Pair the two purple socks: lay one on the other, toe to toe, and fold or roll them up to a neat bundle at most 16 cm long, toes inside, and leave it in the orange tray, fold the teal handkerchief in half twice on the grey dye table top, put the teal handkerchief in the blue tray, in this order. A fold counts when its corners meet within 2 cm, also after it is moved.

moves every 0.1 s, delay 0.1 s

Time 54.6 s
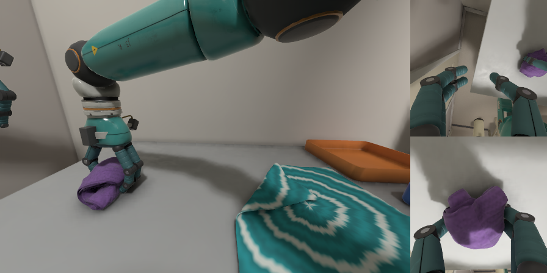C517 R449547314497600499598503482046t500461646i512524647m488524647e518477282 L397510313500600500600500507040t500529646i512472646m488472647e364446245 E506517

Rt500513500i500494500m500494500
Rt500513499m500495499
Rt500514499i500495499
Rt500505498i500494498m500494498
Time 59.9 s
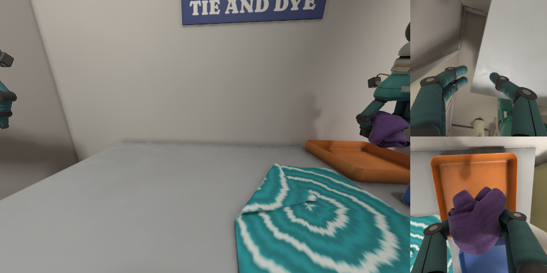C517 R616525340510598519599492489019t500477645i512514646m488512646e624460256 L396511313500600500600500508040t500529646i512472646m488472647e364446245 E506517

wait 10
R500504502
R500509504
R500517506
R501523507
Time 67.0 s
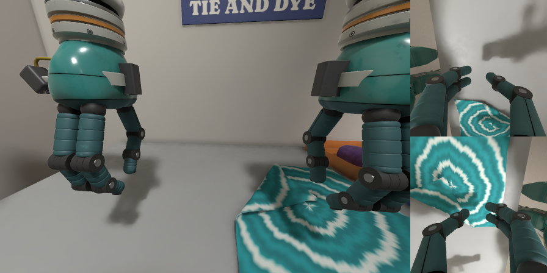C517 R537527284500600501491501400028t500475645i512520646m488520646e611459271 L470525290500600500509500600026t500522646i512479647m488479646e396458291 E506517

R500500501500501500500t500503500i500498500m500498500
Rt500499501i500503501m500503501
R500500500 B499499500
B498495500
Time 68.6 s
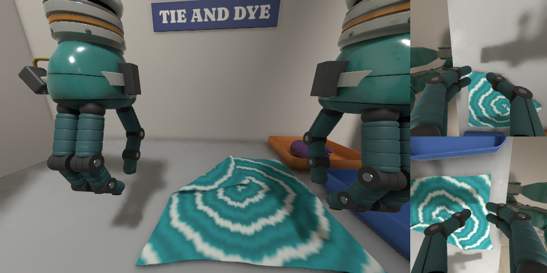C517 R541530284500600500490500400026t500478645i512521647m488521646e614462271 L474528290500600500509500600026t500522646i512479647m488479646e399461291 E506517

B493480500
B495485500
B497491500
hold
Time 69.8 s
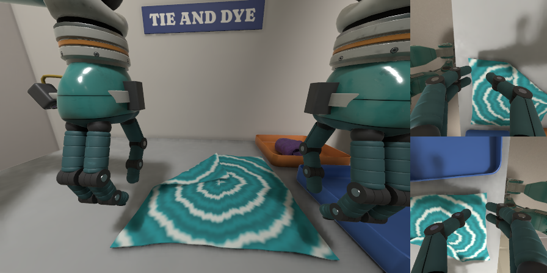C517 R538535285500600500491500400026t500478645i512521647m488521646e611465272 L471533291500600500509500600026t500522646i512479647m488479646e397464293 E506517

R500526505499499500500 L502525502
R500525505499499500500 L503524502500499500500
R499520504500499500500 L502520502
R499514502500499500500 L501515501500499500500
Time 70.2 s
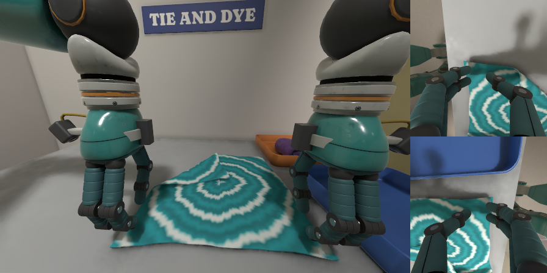C517 R538546287500600498493498400026t500478645i512521647m488521646e610472273 L473544292500600499508501600026t500522646i512479647m488479646e399471294 E506517

R500509501 L500509500
R500505500 L500505500
R500503500 L500502500
R500503500 L500502500
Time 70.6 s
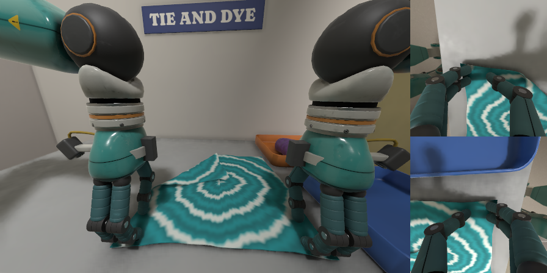C517 R537550288500600498493498400026t500478645i512521647m488521646e609475274 L473548292500600498507502600026t500522646i512479647m488479646e399474295 E506517

L500502500
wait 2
Rt500500501i500501500
L500501500
L500502500
R500502500 Lt500501500
hold
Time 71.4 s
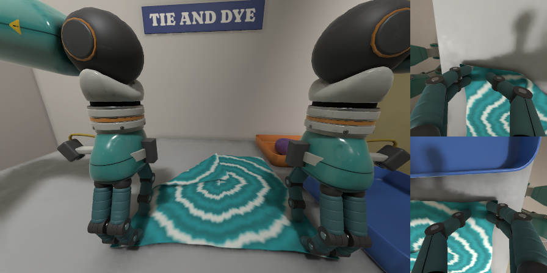C517 R537550288500600499493499400026t500478646i512521646m488521646e609475274 L473549292500600499507501600026t500522645i512479647m488479646e399474295 E506517

L500502500499500500500
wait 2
Rt500505500i500495500m500496500 Lt500497501i500505500m500504500
hold
Rt500505500m500495500 Lt500496500i500505500m500504500
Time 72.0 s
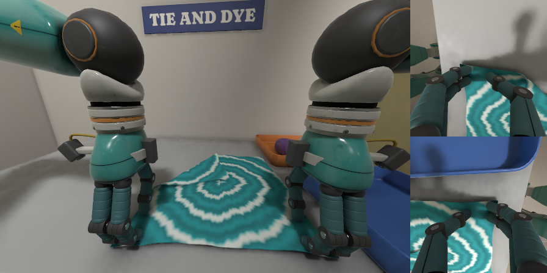C517 R537550288500600499493499400024t500479646i512521646m488520646e609475274 L473549292500600499507501600024t500521645i512480647m488479646e399474295 E506517

Rt500505500i500495500m500495500 Lt500495500i500505500m500504500
Rt500505500 Lt500495500i500505500m500504500
Rt500505500i500495500m500495500 Lt500496500i500505500m500504500
Rt500505500i500495500m500495500 L500503499t500496500i500505500m500504500
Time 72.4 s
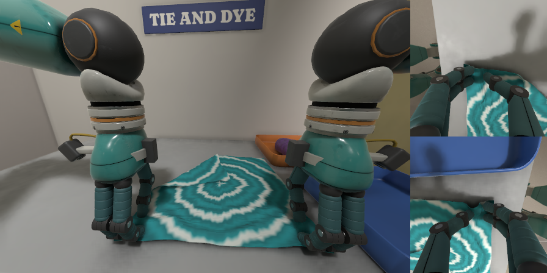C517 R537550288500600499494499400013t500485645i512515646m488515647e609475274 L473549292500600499507501600013t500516645i512486647m488484646e399474295 E506517

Rt500505500i500495500m500495500 Lt500496500i500505500m500504500
Rt500506500i500495500m500494500 Lt500496500i500505500m500504500
Rt500505500i500495500m500494500 Lt500496500i500505500m500505500
Rt500506500i500495500m500494500 L500502500t500496500i500505500m500504500
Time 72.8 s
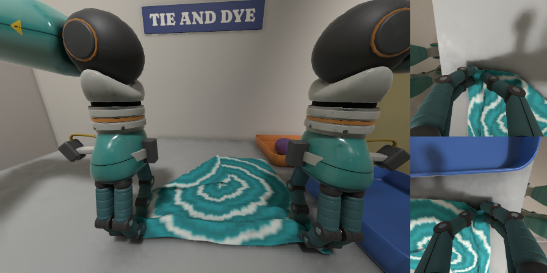C517 R537550288500600499494499400003t500490646i512510647m488511647e609475274 L473549292500600499507501600004t500511645i512492647m488489646e399474295 E506517

Rt500506500i500495500m500494500 Li500505500m500504500
Rt500501499i500494499m500494499 Lt500496500i500506499m500504500
Ri500493499m500498499 Lt500501500i500502499m500505500
Rt500508497i500495498m500494498 Li500501499m500505500
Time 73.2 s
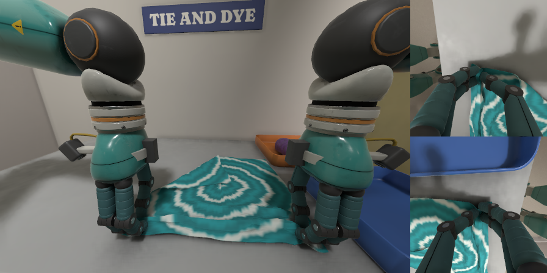C517 R537550288500600499494499400000t500492647i512507648m488508648e609475274 L473549292500600498507502600000t500510646i512494647m488493647e400474295 E506517

R501502500t500515494i500492496m500490496 Lm500506500
Rt500521491i500488494m500486494 Lt500495498i500505498m500503498
Rt500521490i500486493m500485493 L499502500t500489495i500509496m500506496
Lt500483492i500513494m500510494
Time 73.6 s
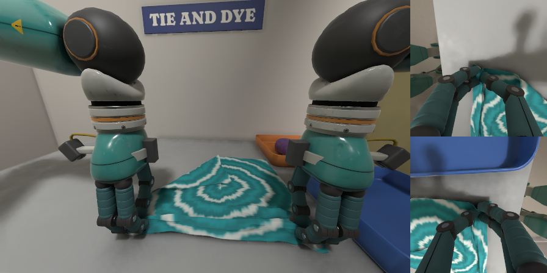C517 R537550288500600499494499400000t500492647i512506648m488507648e609475274 L473549292500600498507502600000t500511645i512495647m488497647e400474295 E506517

Lt500483492i500512494m500511494
R501503500 L500502500
Lt500485493
L499503500
hold
R501502500
hold
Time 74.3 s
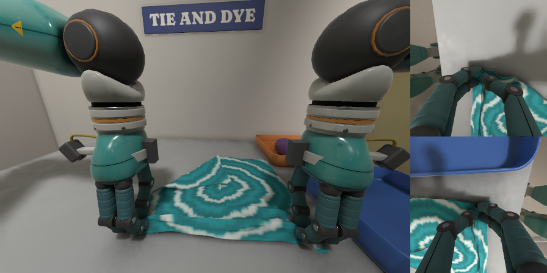C517 R537550288500600499494499400000t500492647i512506648m488508648e609475274 L473549292500600498507502600000t500508645i512497646m488496646e399475295 E506517

hold
R500495501500501500500 L499495503500501500500
R499485503501502500500 L498485507501502500500
R498470506502503499500 L498470514502503500500
R497458508502504499500 L497458518503504500500
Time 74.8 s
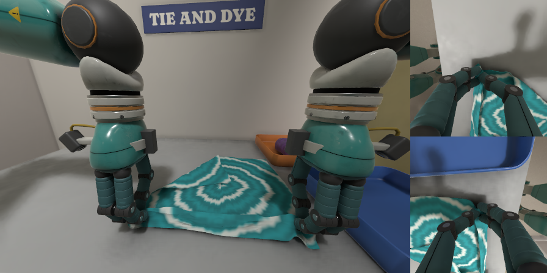C517 R537545289500600500492500400000t500494647i512506647m488506647e609473274 L473545294500600499509501600000t500508645i512497646m488496646e399473294 E506517

R494452508503506499500 L497451521503505500500
R492450506503508499500e493470503 L496449523503507500500
R488449501503510499500e490468504 L496449524504511499500
R485449497504513499500e486469505 L495450525504513499500
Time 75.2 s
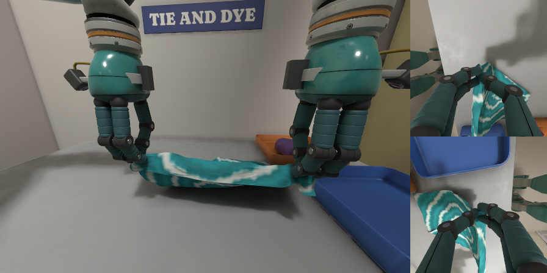C517 R534524292501600504481504402000t500494647i512506647m488506647e607462275 L471523304501600504518495598000t500508645i512497646m488496646e396461292 E506517

R482450493504515498500e481469507 L494450526504515499500
R481450492504516498500e477468507 L494450526504516498500
R480450491504517499500e476466504 L494450526504517498500
R479452492503517499500e473466503 L494452526504517498500
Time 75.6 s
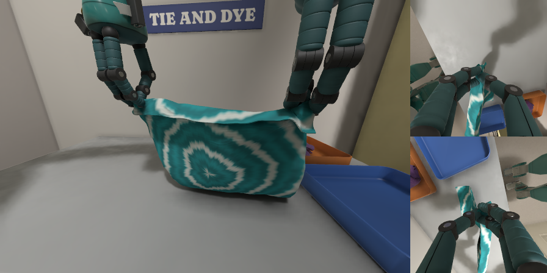C517 R527502290506599510460512409000t500496646i512506647m488501645e599448277 L469501315505599510540489591000t500508645i512497646m488496646e394452289 E506517

R473457493503517498500 L491457527504518498500
R466466493503519498500 L487467528504519499500
R458474494503520498500 L484474529503519498500
R456482495502519498500e448472501 L482482527503518498500
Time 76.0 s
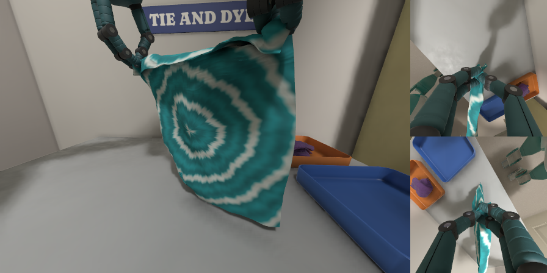C517 R514484287511598513437518424000t500496646i512507647m488501645e584434279 L465484327511598513563483576000t500508645i512497646m488496646e393447287 E506517

R465489497501514499500e460473494 L485489520502515499500
R477493498501509500500 L491493513502510499500
R490497499 L497497507
R497499500500501500500
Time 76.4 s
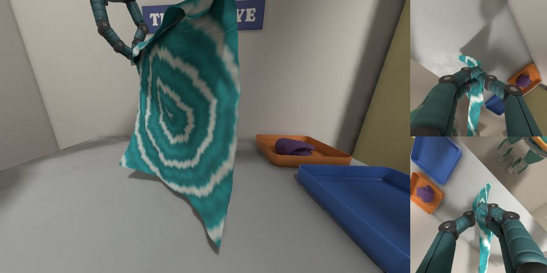C517 R500480285516598513424520438000t500496646i512507647m488501645e567423278 L460479335516598513575479562000t500507645i512497646m488496646e393447286 E506517

R500500501
hold
hold
L500500500500501500500
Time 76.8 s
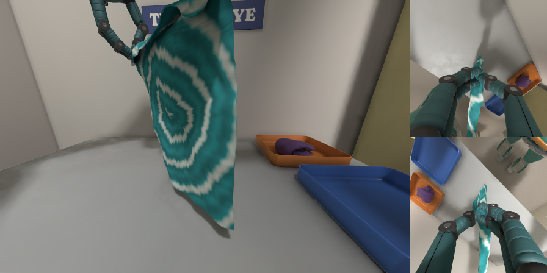C517 R500479285516598513424521438000t500496646i512507647m488501645e566423278 L459479335516598513575479562000t500507645i512497646m488496646e392447286 E506517

hold
R501501500
hold
hold
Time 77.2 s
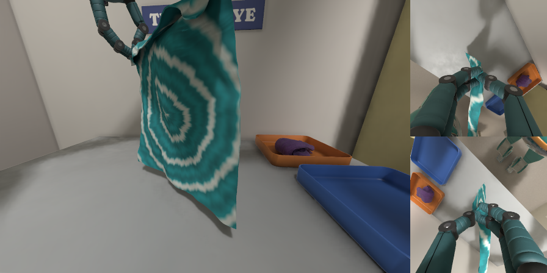C517 R500480285516598513424520438000t500496646i512507647m488501645e566423278 L459479335516598513576479561000t500507645i512497646m488496646e392447286 E506517

hold
hold
hold
hold
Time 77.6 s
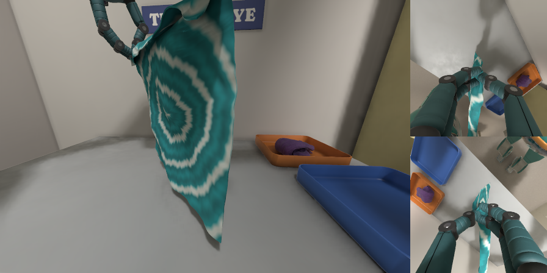C517 R500480285516598513424520438000t500496646i512507647m488501645e566423279 L459479335516598513576479562000t500507645i512497646m488496646e392447286 E506517

hold
hold
hold
hold
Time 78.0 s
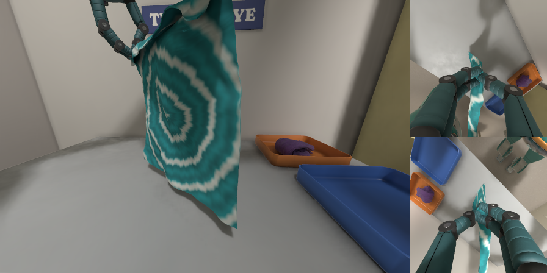C517 R500480285516598513424520438000t500496646i512507647m488501645e566423279 L459479335516598513576479562000t500507645i512497646m488496646e392447286 E506517

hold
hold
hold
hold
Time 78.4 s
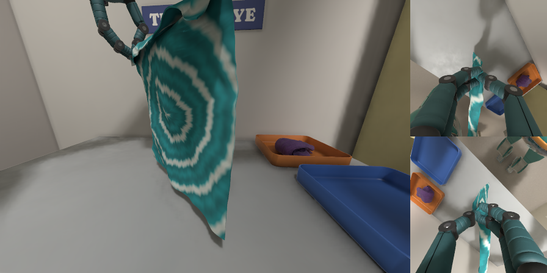C517 R500480285516598513424520438000t500496646i512507647m488501645e566423279 L459479335516598513576479562000t500507645i512497646m488496646e392447286 E506517

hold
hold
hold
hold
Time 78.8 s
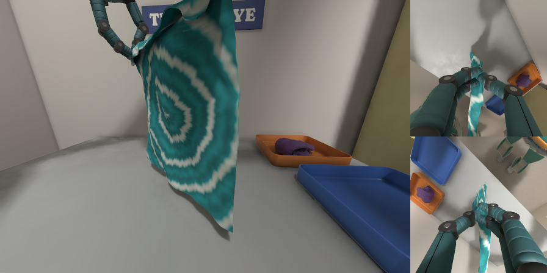C517 R500480285516598513424520438000t500496646i512507647m488501645e566423279 L459479335516598513576479562000t500507645i512497646m488496646e392447286 E506517

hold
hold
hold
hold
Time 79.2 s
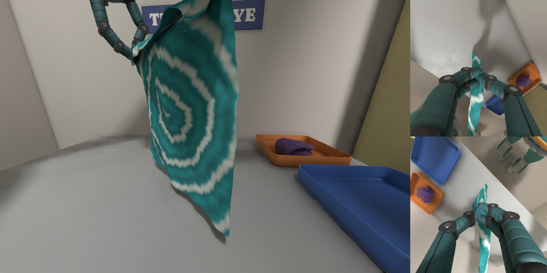C517 R500480285516598513424520438000t500496646i512507647m488501645e566423279 L459479335516598513576479562000t500507645i512497646m488496646e392447286 E506517

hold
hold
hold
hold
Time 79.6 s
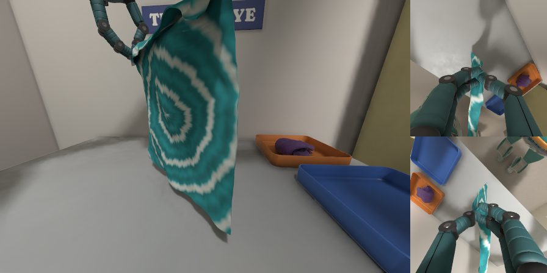C517 R500480285516598513424520438000t500496646i512507647m488501645e566423279 L459479335516598513576479562000t500507645i512497646m488496646e392447286 E506517

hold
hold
R503502502 L502502502
R506504505 L506505505
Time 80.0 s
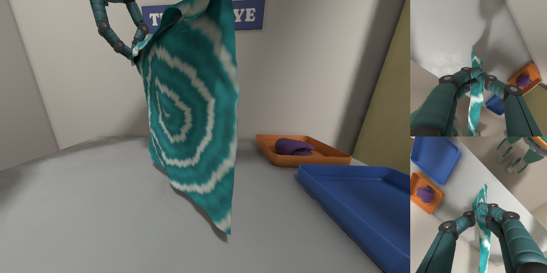C517 R500480286516598513424520438000t500496646i512507647m488501645e566423279 L459479335516598513576479562000t500507645i512497646m488496646e392447286 E506517

R511508509 L512509509
R515511513 L516512513
R519514516501500500500 L520514516
R522516518 L522516518500499500500e521503514
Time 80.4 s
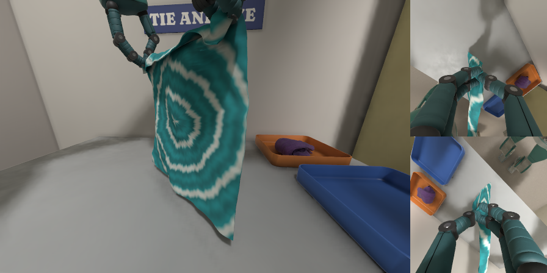C517 R506484290516598513424520438000t500496646i512507647m488501645e570426279 L465483340516598513576479562000t500507645i512497646m488496646e396449290 E506517

R524519520 L524519519
R525521521 L526520521
R527524522 L527524522500500501500
R528527523500501501500 L527528523
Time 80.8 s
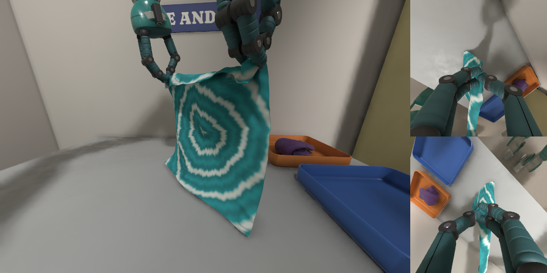C517 R516492299516598513424521438000t500496646i512507647m488501645e580432280 L476491348516598513575480562000t500507645i512497646m488496646e407452296 E506517

R528531523 L528532523
R529533524499500501500 L528534523499500501500
R528534524 L528534523
R528534523499500501500 L527533523500500501500
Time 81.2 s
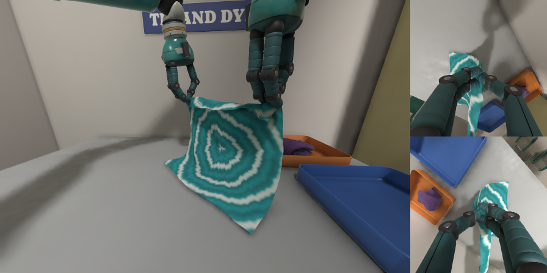C517 R529506309514598512423518438000t500496646i512507647m488501645e591441280 L488505358514598511576482563000t500507645i512497646m488496646e422458302 E506517

R525532520e515516497 L524533520500500501500
R519530515499500502500 L518530515499500501500
R505525504499500503500 L505525505499500502500
R493520494498500503500 L493520494498500503500
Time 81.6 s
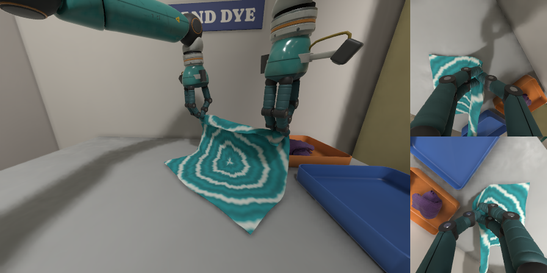C517 R538520316512599510423515438000t500496646i512507647m488501645e597449279 L497519366512599509576485563000t500507645i512497646m488496646e438465305 E506517

R482516486497500503500 L483515486498500503500
R477515482497500504500 L477515481497500504500
R476514480497500504500 L476514480497500504500
R477512482497500504500 L477513481497500504500
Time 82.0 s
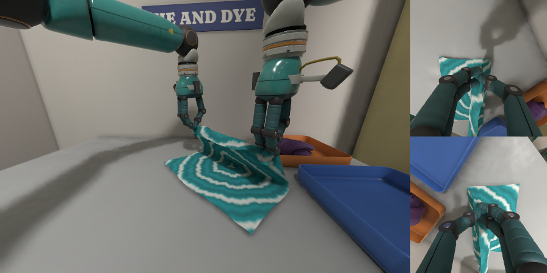C517 R530527310507600506422509438000t500496646i512507647m488501645e596454281 L490526360507600506577491563000t500507645i512497646m488496646e432468305 E506517

R482509486497500503500 L483509486497500503500
R489506491 L489506491
R495503495 L495503496
R499501498500500501500
